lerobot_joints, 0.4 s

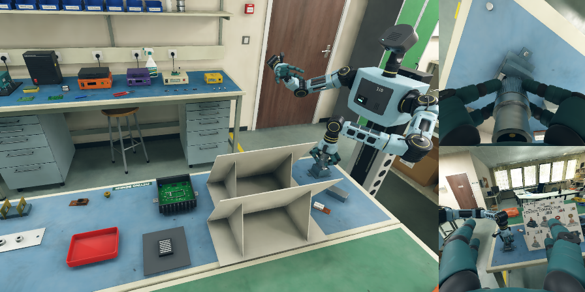R joints 46 41 -6 89 -58 83 -130, 519 -194 391, 14 99 -7, 98 -15 -13, 112, tips 19 -66 131, 19 66 131, -19 66 131, -19 -66 131. L joints 66 38 -71 96 -108 96 170, 488 151 62, 0 0 -100, -44 90 0, 25, tips 19 20 109, 19 -21 109, -19 -21 109, -19 21 109. Torso joints 719. Base. Camera 1333 873 781, -32 -78 -55, -93 35 4
{"right_j1.pos": 46.3, "right_j2.pos": 40.8, "right_j3.pos": -6.3, "right_j4.pos": 88.7, "right_j5.pos": -57.5, "right_j6.pos": 82.6, "right_j7.pos": -130.2, "right_grip.pos": 100, "right_thumb_x.pos": 18.6, "right_thumb_y.pos": -65.8, "right_thumb_z.pos": 131.2, "right_index_x.pos": 18.6, "right_index_y.pos": 65.7, "right_index_z.pos": 131.2, "right_middle_x.pos": -18.6, "right_middle_y.pos": 65.7, "right_middle_z.pos": 131.2, "right_ring_x.pos": -18.6, "right_ring_y.pos": -65.7, "right_ring_z.pos": 131.2, "left_j1.pos": 66.4, "left_j2.pos": 38.0, "left_j3.pos": -71.0, "left_j4.pos": 96.4, "left_j5.pos": -107.9, "left_j6.pos": 95.6, "left_j7.pos": 170.2, "left_grip.pos": 22, "left_thumb_x.pos": 18.7, "left_thumb_y.pos": 20.4, "left_thumb_z.pos": 109.1, "left_index_x.pos": 18.6, "left_index_y.pos": -20.9, "left_index_z.pos": 109.2, "left_middle_x.pos": -18.6, "left_middle_y.pos": -21.0, "left_middle_z.pos": 109.3, "left_ring_x.pos": -18.6, "left_ring_y.pos": 21.4, "left_ring_z.pos": 109.4, "t1.pos": 718.9, "forward.pos": 0.0, "left.pos": 0.0, "turn_left.pos": 0.0}

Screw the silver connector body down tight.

{"right_j1.pos": 46.3, "right_j2.pos": 40.8, "right_j3.pos": -6.2, "right_j4.pos": 88.8, "right_j5.pos": -57.5, "right_j6.pos": 82.6, "right_j7.pos": -130.2, "right_grip.pos": 100, "right_thumb_x.pos": 18.6, "right_thumb_y.pos": -65.8, "right_thumb_z.pos": 131.2, "right_index_x.pos": 18.6, "right_index_y.pos": 65.7, "right_index_z.pos": 131.2, "right_middle_x.pos": -18.6, "right_middle_y.pos": 65.7, "right_middle_z.pos": 131.2, "right_ring_x.pos": -18.6, "right_ring_y.pos": -65.7, "right_ring_z.pos": 131.2, "left_j1.pos": 66.9, "left_j2.pos": 38.0, "left_j3.pos": -71.6, "left_j4.pos": 96.2, "left_j5.pos": -107.5, "left_j6.pos": 95.4, "left_j7.pos": 161.9, "left_grip.pos": 4, "left_thumb_x.pos": 18.7, "left_thumb_y.pos": 12.0, "left_thumb_z.pos": 103.2, "left_index_x.pos": 18.6, "left_index_y.pos": -8.6, "left_index_z.pos": 100.3, "left_middle_x.pos": -18.6, "left_middle_y.pos": -7.7, "left_middle_z.pos": 100.4, "left_ring_x.pos": -18.6, "left_ring_y.pos": 8.2, "left_ring_z.pos": 100.5, "t1.pos": 718.9, "forward.pos": 0.0, "left.pos": 0.0, "turn_left.pos": 0.0}
